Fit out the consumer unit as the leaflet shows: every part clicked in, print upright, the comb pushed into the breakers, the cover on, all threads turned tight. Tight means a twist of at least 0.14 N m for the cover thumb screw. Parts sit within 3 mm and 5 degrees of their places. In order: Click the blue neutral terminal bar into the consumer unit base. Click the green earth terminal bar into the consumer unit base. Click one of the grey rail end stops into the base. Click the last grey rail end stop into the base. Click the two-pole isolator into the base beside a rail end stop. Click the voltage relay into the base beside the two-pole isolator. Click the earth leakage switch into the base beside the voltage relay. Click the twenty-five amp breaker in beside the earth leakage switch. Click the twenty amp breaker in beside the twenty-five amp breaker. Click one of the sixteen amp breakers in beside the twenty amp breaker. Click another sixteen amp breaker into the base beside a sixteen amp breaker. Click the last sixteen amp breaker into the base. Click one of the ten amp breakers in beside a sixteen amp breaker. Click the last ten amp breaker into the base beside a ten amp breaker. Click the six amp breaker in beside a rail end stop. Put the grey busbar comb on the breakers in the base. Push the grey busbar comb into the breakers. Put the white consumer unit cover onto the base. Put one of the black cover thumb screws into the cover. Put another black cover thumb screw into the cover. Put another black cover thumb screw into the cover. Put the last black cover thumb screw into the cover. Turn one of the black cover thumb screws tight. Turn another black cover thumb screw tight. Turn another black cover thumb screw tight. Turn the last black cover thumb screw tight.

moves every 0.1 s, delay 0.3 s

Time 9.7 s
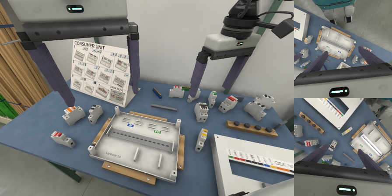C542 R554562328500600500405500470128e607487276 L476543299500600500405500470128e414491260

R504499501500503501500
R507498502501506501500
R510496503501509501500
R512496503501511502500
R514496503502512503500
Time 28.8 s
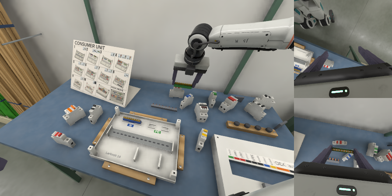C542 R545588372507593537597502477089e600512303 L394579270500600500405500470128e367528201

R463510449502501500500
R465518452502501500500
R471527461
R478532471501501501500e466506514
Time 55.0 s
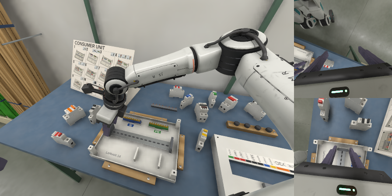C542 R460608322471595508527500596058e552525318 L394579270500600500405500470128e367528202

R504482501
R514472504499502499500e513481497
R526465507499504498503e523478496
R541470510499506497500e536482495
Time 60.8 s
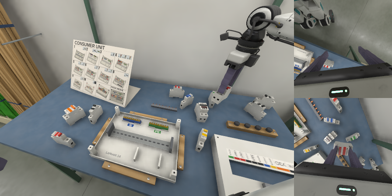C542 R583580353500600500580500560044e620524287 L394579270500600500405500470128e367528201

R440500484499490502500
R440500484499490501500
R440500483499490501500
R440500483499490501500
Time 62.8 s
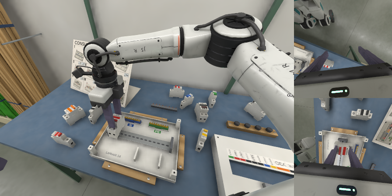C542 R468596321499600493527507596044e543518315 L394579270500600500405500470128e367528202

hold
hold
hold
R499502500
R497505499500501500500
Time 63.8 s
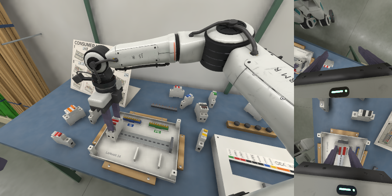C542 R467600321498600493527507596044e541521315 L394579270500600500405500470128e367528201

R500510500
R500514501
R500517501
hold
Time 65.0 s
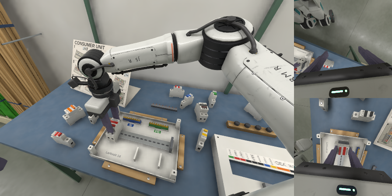C542 R466601320500600500527500596044e540519314 L394579270500600500405500470128e367528201

hold
R500499500
R500501500500500500511
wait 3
R500499500
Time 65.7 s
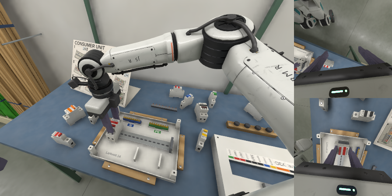C542 R466601320500600500527500596044e539518314 L394579270500600500405500470128e367528201

R501493500
R504484501
R513476504500499500500
R525473507500498500506
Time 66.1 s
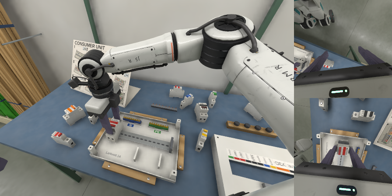C542 R466601320500600500527500596055e539518314 L394579270500600500405500470128e367528201

R540480510500498500500
R552490514500498499500
R558497516500497499500
R559500516499497500500
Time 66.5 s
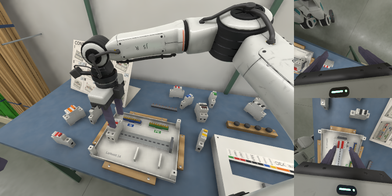C542 R472591322500600500526500597055e546513314 L394579270500600500405500470128e367528201

R560500515499497500500e554502492
R560500516500497499500
R559500516500497499500
R559500516499497499500
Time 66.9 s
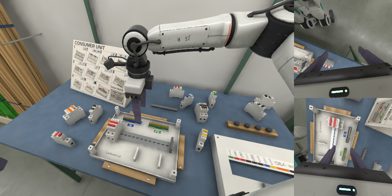C542 R497589328499600500522500598061e571513314 L394579270500600500405500470128e367528201

R560500516500497499500
R560500516500498499500
R559500515500498499500e535508477
R557500515500497499500e529507478
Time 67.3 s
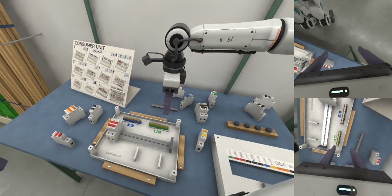C542 R523589336499600500517500599061e594516308 L394579270500600500405500470128e367528201

R551502514500497499500
R544505512500498499500
R534508509500499499500
R524511506500499499500
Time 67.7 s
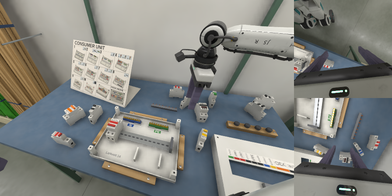C542 R550588343499600500513500599061e610521297 L394579270500600500405500470128e367528201

R514512504
R505509502
R501505501
hold
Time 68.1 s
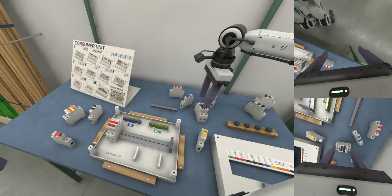C542 R566592347500600500510500599061e617525292 L394579270500600500405500470128e367528201

R500500500
hold
R500501500
R500506499
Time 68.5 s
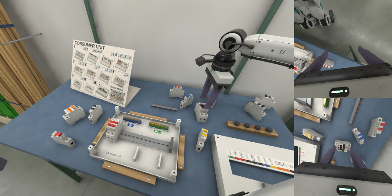C542 R567594347500600500510500599061e617526291 L394579270500600500405500470128e367528201

R500512498
R501516499
R500518500
R500514500
R500508500500499500460
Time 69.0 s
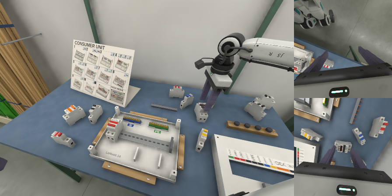C542 R567597347500600500510500599061e618527291 L394579270500600500405500470128e367528202

R500504500500499500460
R500501500500500500460
hold
R500500500500500500460
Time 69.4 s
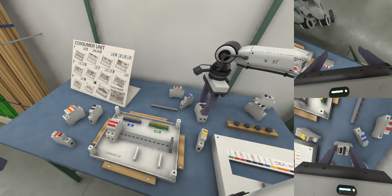C542 R567603347500600500510500600061e618528292 L394579270500600500405500470128e367528201

R500500500500500500490
R500499500500500500490
R499494500500500500490
R498487500
R494477498e499492500
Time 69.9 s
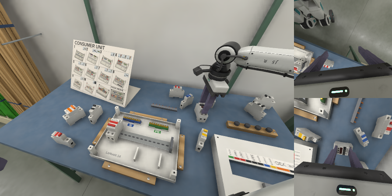C542 R567603347500600500509500600044e618528292 L394579270500600500405500470128e367528202

R488468496500501500500e496487502
R475465492500502500500e490484507
R461467488499502500500
R450476485498503500500
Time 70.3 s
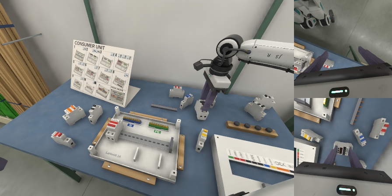C542 R566598346500600500509500600044e617527292 L394579270500600500405500470128e367528201

R444486483498503500500
R442494482499503501500e466485522
R441498481499503501500e465486520
R441499481499503501500e460488520
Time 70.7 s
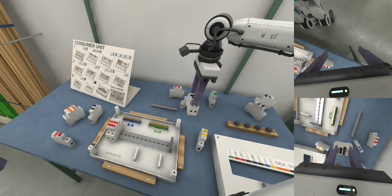C542 R547584340501600498514502599044e610519297 L394579270500600500405500470128e367528202

R440500482499504501500e457489518
R440500482498504501500
R441501482498503501500
R442505482499503501500
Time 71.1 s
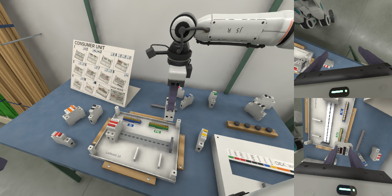C542 R520583332500600497519503598044e593513307 L394579270500600500405500470128e367528202

R444510483499503502500
R451516486500502502500e457503505
R460520489500502501500
R472522493
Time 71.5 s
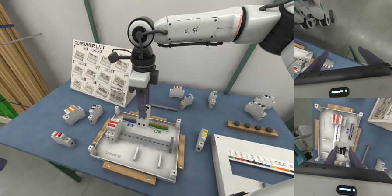C542 R494585324500600494524506597044e571511313 L394579270500600500405500470128e367528202

R482522497500501501500
R491516499
R497510500
R499505500
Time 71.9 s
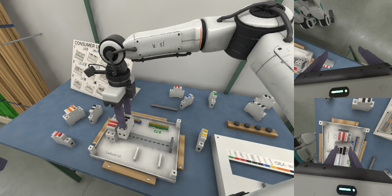C542 R478594319499600493526507596044e554514315 L394579270500600500405500470128e367528202

hold
hold
hold
R499502500
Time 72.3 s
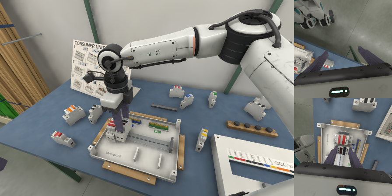C542 R476598319498600494527507596044e551517316 L394579270500600500405500470128e367528201

R497505499499499500500
R497505498
R497502497501500500500
R498501497504500499500
R499502497506500498500
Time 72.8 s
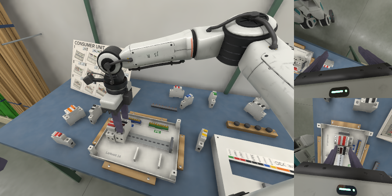C542 R476600319498600493526508596044e550518316 L394579270500600500405500470128e367528201

R499506498504500499500
R500510500
R500514500
R500517500
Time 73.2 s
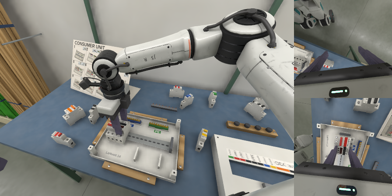C542 R475601318500600499526501596044e548516315 L394579270500600500405500470128e367528202

hold
R500516500
R500511500
R500505500
R500501500
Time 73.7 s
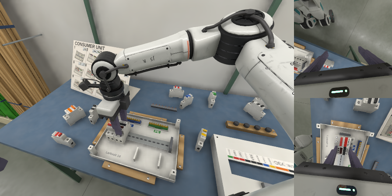C542 R475601318500600500526500596044e547517316 L394579270500600500405500470128e367528202

R500498500
R500497500
hold
hold
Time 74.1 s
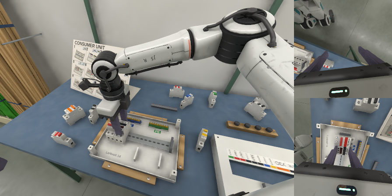C542 R475601317500600500526500596044e548516315 L394579270500600500405500470128e367528201

R500498500
R500500500500500500511
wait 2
R500501500
R500500500
R502491500
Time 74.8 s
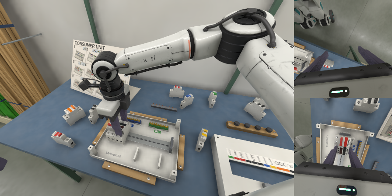C542 R475601318500600500526500596055e548516315 L394579270500600500405500470128e367528202

R507481500
R521475501
R537472502e538482496
R551476504e550485494
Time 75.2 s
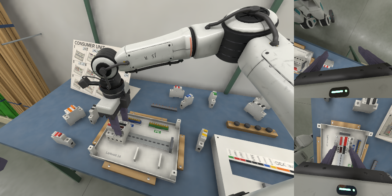C542 R475599318500600500526500596055e549515315 L394579270500600500405500470128e367528201

R560483504e558493492
R564489504e561499488
R565492504e561502483
R565493504
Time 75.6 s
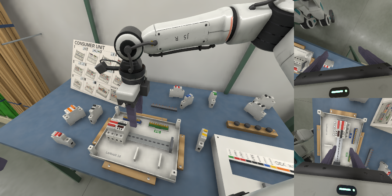C542 R494587319500600500526500596055e565509313 L394579270500600500405500470128e367528202

R565494504
R565495504
R563494505
R558494504
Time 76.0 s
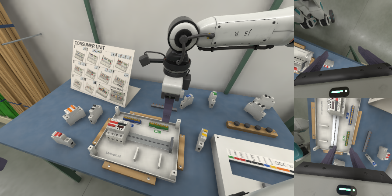C542 R522583321499600500526500596055e593510306 L394579270500600500405500470128e367528201

R552495503
R542496503
R533497503
R522498502
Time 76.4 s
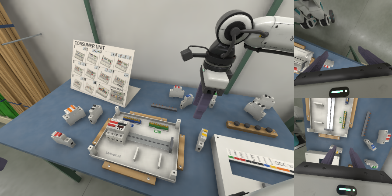C542 R549580323499600500526500596055e615519292 L394579270500600500405500470128e367528201

R513499501
R506500501
hold
hold
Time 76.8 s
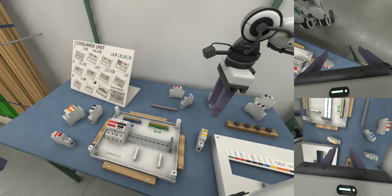C542 R561579323499600500526500596055e623525283 L394579270500600500405500470128e367528201

B500500499
B500500492
B500500480
R501500499 B500500467
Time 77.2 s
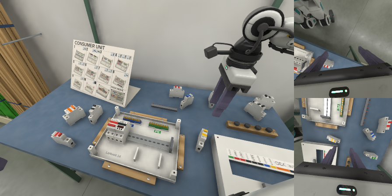C542 R562579324500600500526500596055e624525283 L394579270500600500405500470128e367528201

L501500501 B500500455
R501500500 B500500444
R501500500 B500500436
B500500431
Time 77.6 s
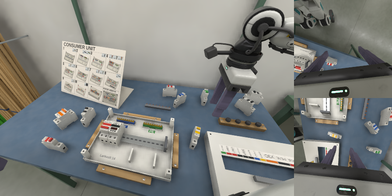C542 R562579323500600500526500596055e624525283 L394579270500600500405500470128e367528201

B500500429
L500500501 B500500430
B500500433
L500500500 B501500439
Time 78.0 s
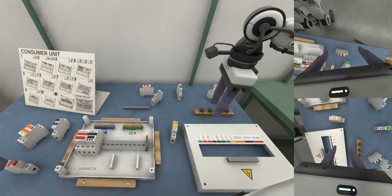C542 R563579323500600500526500596055e622525286 L394579270500600500405500470128e367528198

B501500447
B500500457
B500500470
L500499499 B500500484
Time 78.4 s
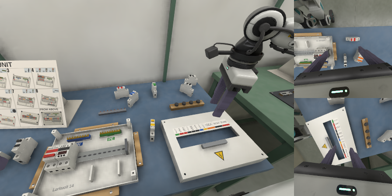C542 R563579323500600500526500596055e622526285 L394579270500600500405500470128e367528199

R498500501 L499500499
hold
hold
hold
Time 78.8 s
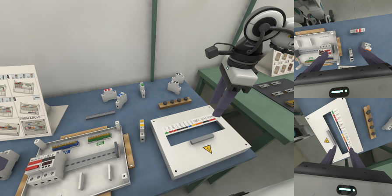C542 R563579323500600500526500596055e624525282 L394579270500600500405500470128e367528202

hold
L495501500500496500500
L488502500500490500460
L479505501500481500460
L470507502500473500460
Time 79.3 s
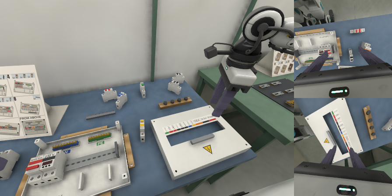C542 R562579323500600500526500596055e624525283 L394579270500600500405500470128e367528202

L464508502500467500500
L461509502500465500460
L461509502500465501460
L462510502500466501477
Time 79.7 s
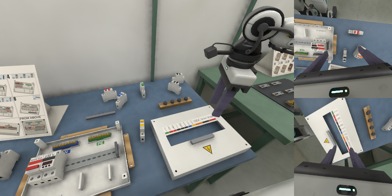C542 R562579324500600500526500596055e624525283 L387581270500600500414500449128e367530199

L467511502500470501500
L472512501500475501500
L478513501501481501500
L484513501501486501500
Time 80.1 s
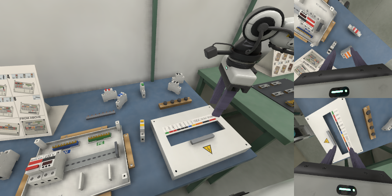C542 R562579323500600500526500596055e624525283 L368585271501600500458500409061e367531198

L491511501500492501500
L496508501500496500500
L499504500
L500501500
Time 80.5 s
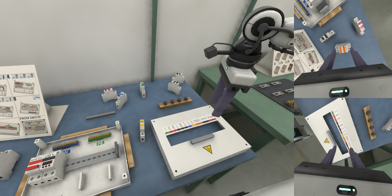C542 R562579324500600500526500596055e624525283 L358591272500600500488500401061e367533198

hold
hold
L501506500500501501500
L502513500
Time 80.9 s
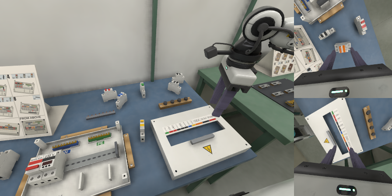C542 R562579324500600500526500596055e624525283 L356593272500600500492500400061e367533198

L501519499
L500521500
L500516500
L500510500500500500460
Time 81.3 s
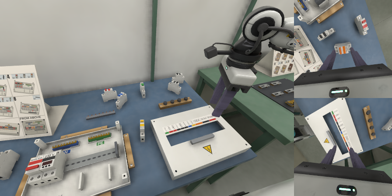C542 R562579324500600500526500596055e624525283 L357597272499600500491500400061e367533197

L500505500500500500460
L500501500500500500460
hold
hold
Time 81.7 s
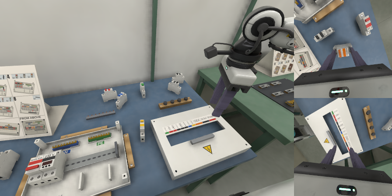C542 R562579323500600500526500596055e624525283 L357603272500600500491500400061e367535197

L500500500500500500460
L500499500500500500490
L500495500500500500490
L500487500500500500490e501495500
L500476500e501492500
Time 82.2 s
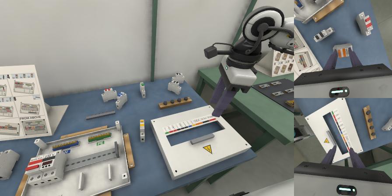C542 R562579323500600500526500596055e624525283 L357603272500600500491500400044e367535197

L501465500500501500500
L505457501500504500500
L510454503500509500500
L519464505500519500500
